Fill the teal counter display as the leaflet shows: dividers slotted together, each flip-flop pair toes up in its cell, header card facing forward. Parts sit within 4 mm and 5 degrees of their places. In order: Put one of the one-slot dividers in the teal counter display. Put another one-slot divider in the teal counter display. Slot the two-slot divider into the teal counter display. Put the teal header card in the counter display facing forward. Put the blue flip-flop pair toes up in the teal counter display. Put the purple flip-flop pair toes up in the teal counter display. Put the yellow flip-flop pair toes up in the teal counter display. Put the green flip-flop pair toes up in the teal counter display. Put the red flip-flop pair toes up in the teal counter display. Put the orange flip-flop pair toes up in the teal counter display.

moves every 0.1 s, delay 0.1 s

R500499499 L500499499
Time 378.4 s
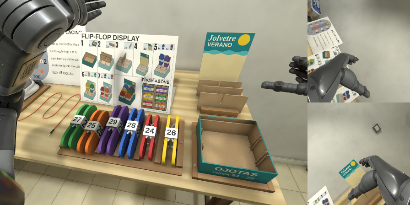C543 R574549323447512584582482554096t515488623i521606624m504606625r487607622l472604602e595618236 L476509354571502570570492429096t515512623i521394624m504394625r487393622l472396602e402557314 E521537

R500497498 L500496498
R500491498e490496503 L500491497e510503505
R500483497501500500500e484491503 L500483496501500500500e517503506
R500476498e481484502 L500477497e520499505
R500473498e484479503 L500472498e520493504
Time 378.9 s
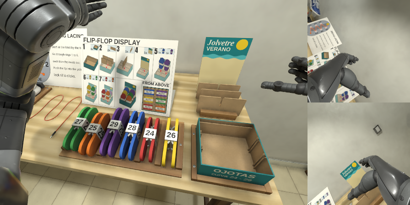C542 R574548325447511584582482554096t515488623i521606624m504606625r487607622l472604602e592619239 L477509356571502570570493429096t515512623i521394624m504394625r487393622l472396602e408562319 E521537

R500470498e486475505 L500470498e522489504
R500474498e488477502 L501473498e518489502
R501477499e490479499 L501477499e514489500
R501478500e491479498 L501478500e512488499
R500477499e491478499 L500477499e512487499
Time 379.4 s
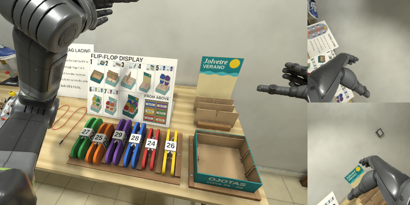C539 R577548330447511584582482554096t515488623i521606624m504606625r487607622l472604602e588621246 L479509361571502570570493429096t515512623i521394624m504394625r487393622l472396602e419569325 E521537

R500477499e491478499 L501477499e512487499
R501477499e491478500 L501476499e514487499
R501477500e491478500 L501477500e515487499
R501478500e491478500 L501477500e515488499
R501479499e492479499 L501479500e516488499
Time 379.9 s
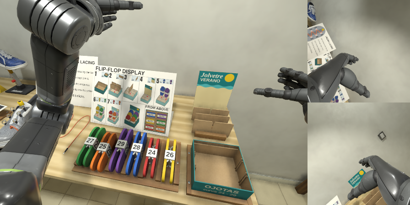C538 R578550334447511584582482554096t515488623i521606624m504606625r487607622l472604602e585622249 L481510365571502570570493429096t515512623i521394624m504394625r487393622l472396602e427575328 E521537

R500479499e492479500 L501478499e518488500
R500480499e491480502 L501479499e521490500
R501482500e489482501 L501481499500500500500e523493499
R501487499e488485498 L501487500e524498497
Re490492498 L500494499e522503498
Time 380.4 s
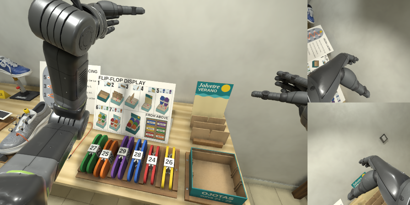C537 R579552336447511584582482554096t515488623i521606624m504606625r487607622l472604602e581624251 L481512367571502570570493429096t515512623i521394624m504394625r487393622l472396602e438582329 E521537

R500498498500500500500 Le515504499
hold
hold
hold
hold
R500498499 E492505
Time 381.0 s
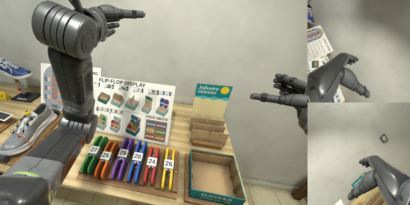C537 R579552336447511584582482554096t515488623i521606624m504606625r487607622l472604602e580624251 L481513367571502570570493429096t515512623i521394624m504394625r487393622l472396602e442584329 E521537

E469517
E440532
E421542
E423541
E446529
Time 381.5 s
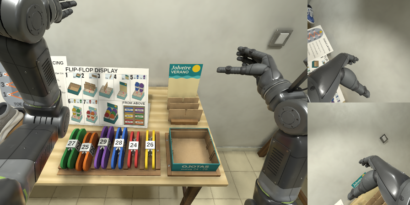C545 R547549355427511567565482574096t515488623i521606624m504606625r487607622l472604602e571621273 L445509359550502587586493450096t515512623i521394624m504394625r487393622l472396602e417581311 E506545

hold
hold
hold
hold
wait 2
B500499501
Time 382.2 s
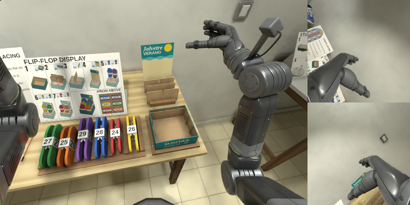C548 R534548359420511559557482580096t515488623i521606624m504606625r487607622l472604602e566620280 L432508353541502591591493459096t515512623i521394624m504394625r487393622l472396602e409580303 E500548

B500493507
B501481518
B502466531
B503453543
B504445550
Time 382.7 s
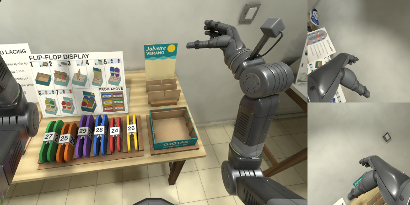C548 R536548359420512560557482580096t515488623i521606624m504606625r487607622l472604602e569620280 L433509353541502591591492459096t515512623i521394624m504394625r487393622l472396602e412579304 E500548

B504441555
B504441554
B504445551
B504452544
B502464534
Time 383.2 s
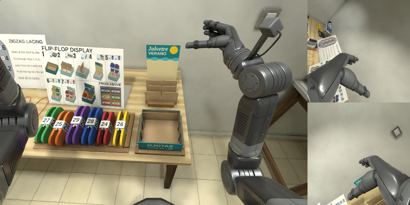C548 R534548360420511559557482580096t515488623i521606624m504606625r487607622l472604602e565620281 L432508353541502591591493459096t515512623i521394624m504394625r487393622l472396602e408580304 E500548

B501477522
hold
hold
hold
hold
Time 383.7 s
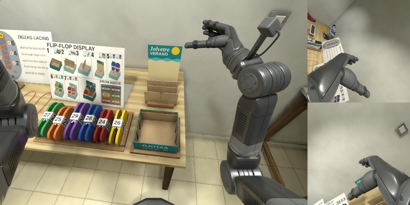C548 R534548359420512559557482580096t515488623i521606624m504606625r487607622l472604602e566620280 L431509353541502591591492459096t515512623i521394624m504394625r487393622l472396602e409580303 E500548

hold
hold
hold
hold
hold
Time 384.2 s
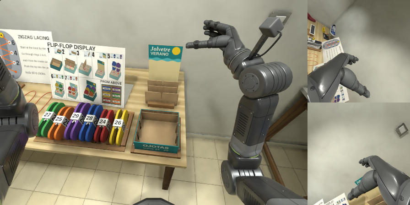C548 R534548359420511559557482580096t515488623i521606624m504606625r487607622l472604602e566620280 L432508353541502591591493459096t515512623i521394624m504394625r487393622l472396602e409579303 E500548

hold
hold
hold
Ri501500500r500487501l500497502
Ri502500500m501500500r500460494l502476507
Ri502500500m502500500r502439468l506444494
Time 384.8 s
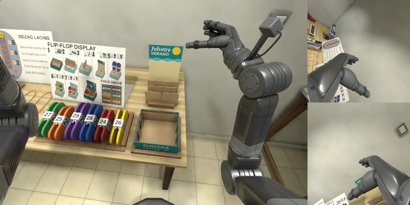C548 R534548359420511559557482580096t515488623i522605624m504606625r487598622l472602604e566620280 L432508353541502591591493459096t515512623i521394624m504394625r487393622l472396602e409579303 E500548

Rm502500500r503450451l507439465
Rr502476453l504463454
Rr501496474l501491465
Rr500500491l500500488
Rl501500498
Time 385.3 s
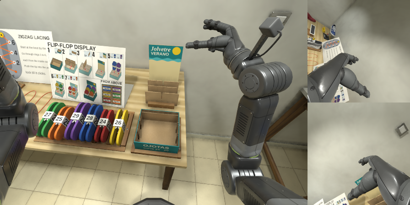C548 R534548359420511559557482580096t515488623i523606624m506606625r490540567l478538563e566620280 L432508353541502591591493459096t515512623i521394624m504394625r487393622l472396602e409579303 E500548

Rl501500498
Rl500501497 Li501500500r500513502l500503502
Li502500500m501500500r500540494l502524507
Li502500500m502500500r502561468l506556494
Lm502500500r503551450l507561465
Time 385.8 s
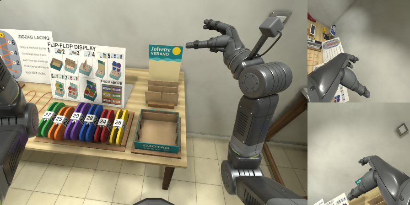C548 R534548359420511559557482580096t515488623i523606624m506606625r490540567l478539560e566620280 L432508353541502591591493459096t515512623i523395624m505394625r487436613l474425609e409579303 E500548

Rl501500500 Lr502524457l504537454
Lr501505478l501509465
Ll500500488
Rt500501500i500497501m500499500 Lt500499500i501503501m500501500r500499494l501499495
R500504500499499498500t500506501i500490501m500493500e510499499 L500506499499500501500t500494501i501510501m500507500
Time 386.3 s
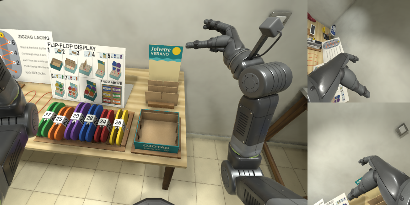C548 R534548359420511559557482580096t515488623i523605624m506606625r490540567l479539560e566620280 L432508353541502591591493459096t515512623i523395624m506394625r490460569l479462562e409579303 E500548

R498511502497498495500t500512501i500486501m500488500e523498497 L500516500498501502500t500489501i500515501m500512500
R496521504495496491500t500514501i501488500m500488500e528497495 L499529501496502503500t500485501i500512500m500512500
R494529506494495488500t500511500i501489500m500488500e524497495 L498539502494502504500t500487500i500511500m500512500
R492535507493494486500t500509500i500489500m500488500e520498495 L497546503492502505500t500488500i500511500m500512500
R491537508492494485500t500511500i500489500m500488500 L497549503492502506500t500488500i500511500m500512500
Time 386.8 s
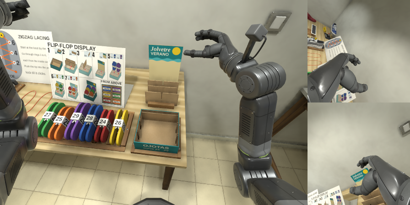C548 R532560362420529552549480585066t515505624i524585626m506588625r490540567l479539560e577619278 L431524354543512590590494458065t515493624i524415626m506412625r490460566l479461560e406591296 E500548

R491538508491493485500t500513500i500489500m500488500 L497551503492503506500t500494500i500504500m500510500
R491537509492493485500t500512500i500488500m500488500 L497552503492503506500t500496500i500503500m500505500
R491538509492493485500t500510500i500487500m500488500 L497551504492502506500t500501500i500501500m501500500e489527466
R491538509492494484500t500509500i500488500m500488500 L498551504492502506500t500492499i500506499m500504499r500500499l500500499e489523466
R491537509491494484500t500510500i500494500m500493500 L498551504492503505500t500498500i500501500m500501500r500501500l500500499e491521466
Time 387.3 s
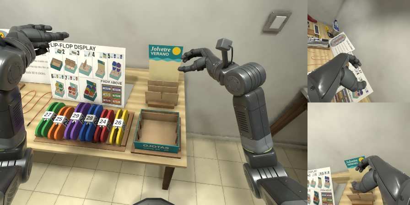C548 R527581366426556537533483593031t515522624i524566626m506569626r490540567l479539560e583616279 L430551357545528585589498454049t515486624i524423625m507421625r490460566l479461559e401606279 E500548

R491537509491494485500t500510500i500496500m500495500 L497552503491503505500t500493500i500503500m500504500r500500499e494520466
R490538509492494485500t500503499i499496499m500497499r500500499 L497552503491502506500t500502500i500498500m500499500r500500501l500500501e494517467
R490538509492494485500t500499500i500499500m500499500 L497551504492502506500e495514469
R489540510492493485500t500501500i500499500m500499500 L498551504492503506500t500503500i500498500e495512471
R488541511492493485500t501513497i499495498m500494498r500501498l500500498 L497551504492503506500e496510474
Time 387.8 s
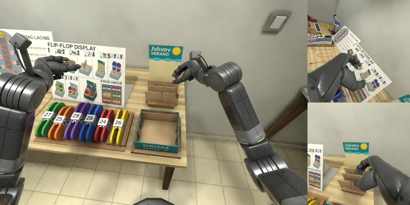C548 R522601371441578520519490598020t515528624i524562626m506564625r490540566l479539560e583612284 L428578359545544578587499450047t515484624i524423625m506422625r490460566l478461560e398614263 E500548

R486542512493495488500t500501500i500501500m500499500r500500499l500500499 L498549504492502506500e497508477
R484540514496497491500t500499500r500500501l500500501 L498547504493502505500e498506480
R485532513498498495500t499496501m500502501l500500501 L498537503494502504500
R489522510r500500501 L499527501496501503500
R494511506 L500514500498500502500
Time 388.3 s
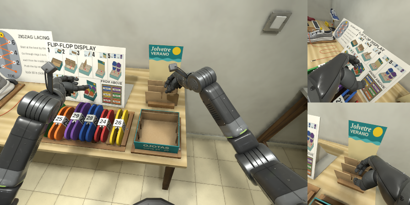C548 R516620377451587510512495599016t515531624i524562625m506562625r490540566l479539560e577612287 L427600360544556570585500447048t515484624i524422625m506422625r490460566l478461560e397617254 E500548

R498505502 L501506499499500501500
L501501499
R501499499
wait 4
R501498498 L502497498
R502498498
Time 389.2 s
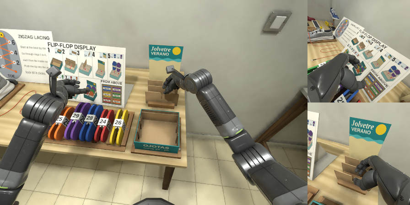C548 R515621378451587510512495599016t515531624i524562625m506562625r490540566l479539559e576612287 L427602361543557570585500447048t515484624i524422625m506422625r490460566l478461560e398617254 E500548

hold
L501498499
hold
hold
R501505500
R502510500
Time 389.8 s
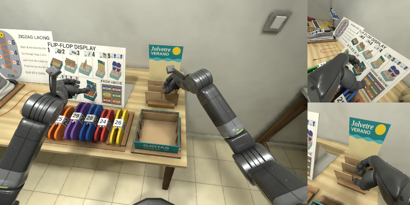C548 R515622378451587511512495599016t515531624i524562625m506562625r490540566l479539559e576612287 L427601360543557570585500447048t515484624i524422625m506422625r490460566l478461560e398617254 E500548

R502514500500501500500
R502512499t500501500i500497500m500498500
R501512499t500504500i500495500m500495500
R501511499i500494500
Ri500494500m500495500
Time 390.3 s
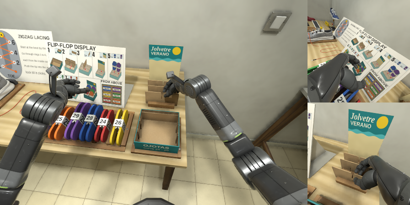C548 R515628378451587511513495599009t515534624i524558626m506559625r490540566l479539559e576614285 L427601360543557570585500447048t515484624i524422625m506422625r490460566l478461560e398617254 E500548

R501502499t500503501i500494500m500495500
Rt500503500i500494499m500495500
R501499499t500504500m500495500
Rt500502500i500499500m500498500
Rt501505498i499498499m500499499r500500499
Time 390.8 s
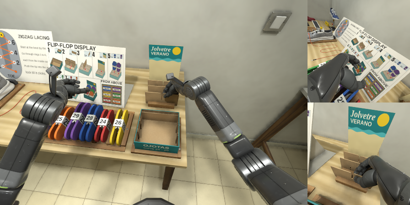C548 R516629378451587511513495599001t515537625i524552626m506552626r490540566l479539559e576615285 L427601360543557570585500447048t515484624i524422625m506422625r490460566l478461560e398617254 E500548

Rt501510497i499495499m500498498r500500497l501501498
R501493499t501512496i498494498m500496497
R501484499r500500497l501500497
R500471495i498493497m500495498r500500497l500500498
R499461489r500500497l500500498
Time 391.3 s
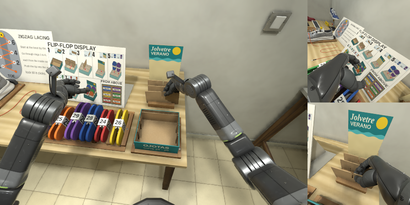C548 R516624378451587511513495599000t515538624i523552626m507552625r490540562l479539556e576613286 L427601360543557570585500447048t515484624i524422625m506422625r490460566l478461560e398617254 E500548

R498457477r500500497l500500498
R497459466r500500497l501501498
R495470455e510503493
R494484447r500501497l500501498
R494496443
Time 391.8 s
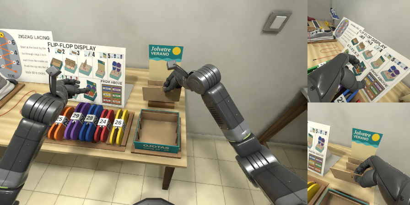C548 R513607360451587512513494599000t515538624i524551625m507553625r490540558l479541553e580613284 L427601360543557570585500447048t515484624i524422625m506422625r490460566l478461560e398617254 E500548

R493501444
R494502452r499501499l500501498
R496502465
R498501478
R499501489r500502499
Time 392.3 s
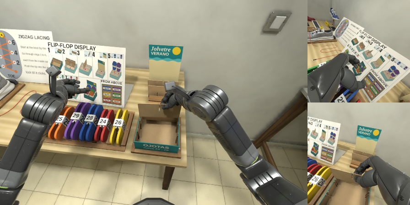C548 R511608340451587512513494599000t515538624i524551625m507553625r490541556l478542551e581619276 L427601360543557570585500447048t515484624i524422625m506422625r490460566l478461560e398617255 E500548

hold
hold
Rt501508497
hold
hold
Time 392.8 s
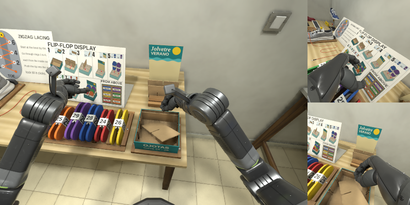C548 R510608339451587511513495599000t515542623i523549625m507550624r490543556l478542551e581620275 L427601360543557570585500447048t515484624i524422625m506422625r490460566l478461560e398617254 E500548

hold
Rt501506498i499497499m499499499r500500501l500500501
Rt501499500i500504500m500505500r500499502l500500503
Rt500491501i501511501m500511501r500498505l501498506
R501499499t500488501i501513500m500513501r500498508l501498507
Ri500511500m500509501
Rr500499505l500499503
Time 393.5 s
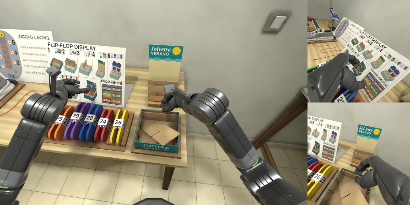C548 R510608339451587511513495599013t515533624i524561625m506562625r490541563l479540557e581620275 L427601360543557570585500447048t515484624i524422625m506422625r490460566l478461560e398617254 E500548

Rr500500502
Rr500500501
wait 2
R502501496503497499500t500502500i500499500m500498500
R504503492506495497500i500501500m500499500
R507505488510492495500t501507499i500498500m500497499r500500498l501500499 L501499499
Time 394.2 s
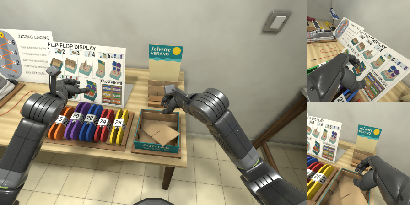C548 R511609338452587512510492599018t515531624i523564625m506563625r490540566l478539559e583620273 L427601360543557570585500447048t515484624i524422625m506422625r490460566l478461560e398617254 E500548

R508506485512490494500t500499500i500500501m500499500r500500501l501500500
R508507482514488493500t500502499i500499500m500498499r500499500
R508507481514487493500t500497501i500499500m500501501r500500501l500500501
R509507482514487493500
R509508482514487492500
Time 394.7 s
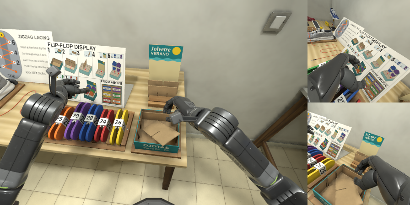C548 R515612331459588523490471595015t515532624i523563625m506562625r490540566l479539559e597619262 L427601360543557570585500447048t515484624i524422625m506422625r490460566l478461560e397617254 E500548

R508509482515488492500
R508508482515488493500
R509508482514488493500
R509509483514488493500
R508512483513488493500
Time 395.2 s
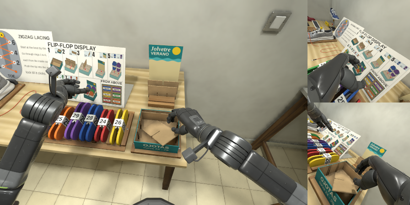C548 R519616323464586537466451580017t515531625i523563625m506563626r490540566l479539560e611612248 L427601360543557570585500447048t515484624i524422625m506422625r490460566l478461560e397617254 E500548

R507514483512489494500
R504517487508493496500
R502518491
R500513495
R500507498500500500500
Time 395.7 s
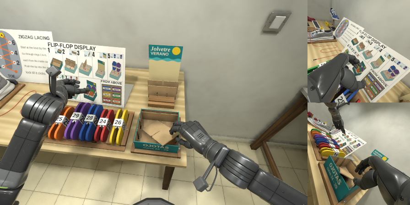C548 R521624316465583545453444568017t515531625i523563625m506563626r490540566l479539560e616609237 L427601360543557570585501447048t515484624i524422625m506422625r490460566l478461560e397617255 E500548

hold
hold
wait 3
R500500501
R499500502
hold
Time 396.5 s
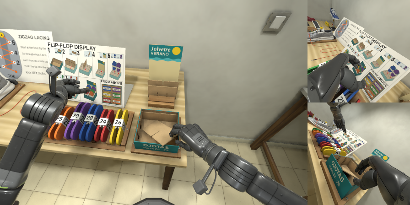C548 R521625316466583545452444568017t515531625i523563625m506563626r490540566l479539560e616609237 L427601360543557570585501447048t515484624i524422625m506422625r490460566l478461560e397617255 E500548

hold
hold
R498504503
R495509505
R493511507
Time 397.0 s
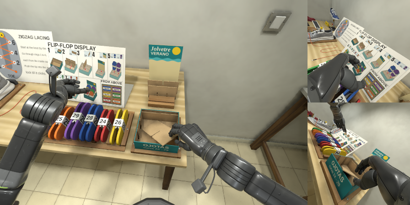C548 R520627317466583545452444568017t515531625i523563625m506563626r490540566l479539560e614611238 L427601360543557570585501447048t515484624i524422625m506422625r490460566l478461560e397617255 E500548

R494510507t500504500i500498500m500496500e494505506
R495508507t500506500i500496500m500494500e495504506
R496506506t500506500i500496500m500494500
R497504504t500506500i500495500m500494500
Rt500505500i500495500m500494500
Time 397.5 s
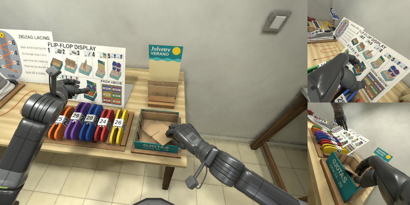C548 R517631320466583545452444568005t515537625i523558625m506556626r490540566l479539560e611613240 L427601360543557570585501447048t515484624i524422625m506422625r490460566l478461560e397617254 E500548

Rt500500499i500495500m500499499
Ri500495500
Rt500508498i500498499m500495498
Rt501515497i499496498m499492498r500500498l500500498
Rt501521494i498494497m499490497r500500497
R501495501t502521492i498492497m499489495r500500497l501500497 Lt500494500i500505500m500505500
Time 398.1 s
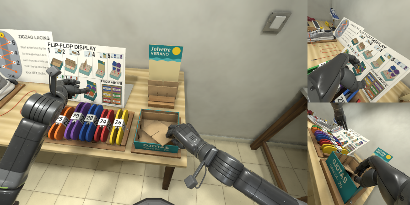C548 R517631320465582545453443567003t515538625i524555625m506556626r490540565l479539559e611613240 L427601360543557570585501447048t515484624i524422625m506422625r490460566l478461560e397617255 E500548

R501486502498500500500m499488494r500500497 Lt500488500i500511500m500511500
R502478503497501501500r500500497l501501497 Lt500488500i500512500m500511500
R502474503497501502500t502516494m499487494r500500497 Lt500489500i500510500m500511500
R502470504496501503500 Lt500493498i499504499m500503499r500500499l501500499
R502467506495502504500i498491496m499490495r500501497l500500498 Lt500501500i500502500m500501500l501500500
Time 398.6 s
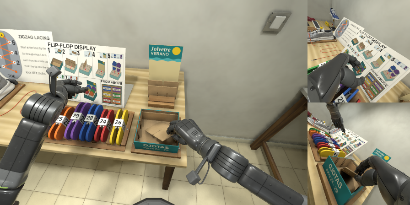C548 R518622321464583543454444569000t516541624i523555625m507554626r490540560l479540555e613611245 L427601360543557570585500447020t515471624i524436625m506435625r490460566l478461560e397617254 E500548

R502467509492503505500 L504498499500502499500t500501500
R502468512490503507500 L512497497500506499500t501489497i499506498m500507498r500500499l500500499
R503469514489504508500t501515494r499501498l500501498 L522495494501510498500t500500501i500501500m500501500r500500501l499500500
R503470514489504509500 L531494491502514497500t500497500i500502500m500501500r500499500l499500500e496498496
R503473513489504509500 L537493488502516496500t501488496i499507498m500505498r500500498l500500498e495497496
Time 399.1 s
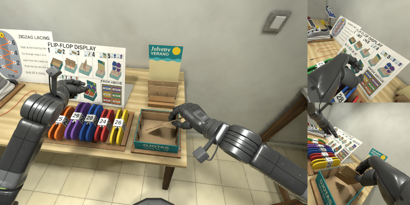C548 R519606326457584532464451580000t515542624i523555625m506554626r490541557l479541552e614606258 L433600359551556566580499440013t515466623i523439625m506438624r490460566l478461559e397617254 E500548

R504477512489504509500r500501499l500501499 L539492487502518495500t500499500i500501500m500501500r500500499l501500500
R505481512488505509500 L541491487503519495500t499505501i501497501m500499501r500500501
R506485511488505509500 L541491488503519495500t499510503
R506487511488504509500 L541491488502519496500r500500501
R507490511488504509500 L541490488502519496500
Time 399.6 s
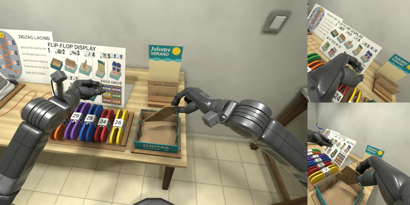C548 R520597331446582519478464590000t515542624i523555625m506554626r490542556l478542551e613603265 L454596352573548549557497418015t515468624i524438625m506438625r490459566l479461559e396616254 E500548

R506491511488505509500 L542491488503518495500
R507492511488505510500 L542491489503518495500
R506493511488505510500 L542492489502519495500e501496514
R507493511488505510500 L541492489502519496500
R506493510488505509500 L540492488502518496500
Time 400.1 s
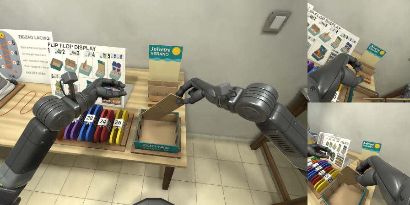C548 R523592336433574507490481598000t515542624i523555625m506554626r490542556l478542551e612602268 L476592345588541524528497404016t515469624i524438625m506438625r490460566l479461559e397615260 E500548

R507494510487505509500t500514495r500501500 L539492489503517496500
R506495508489504508500e501496504 L533493491502515496500
R505495506492503506500 L525494493502511497500
R503496504495502504500 L515496495501507498500
L507497497
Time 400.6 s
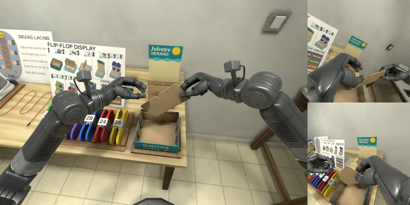C548 R525590340424565500498498600000t515541624i523555625m506554626r490543556l478542551e612600270 L492588340594535503504500400016t515469624i524438625m506438625r490460566l479461559e400615266 E500548

R499499500499500501500 L502499499
hold
hold
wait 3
R500499498 L498500499
hold
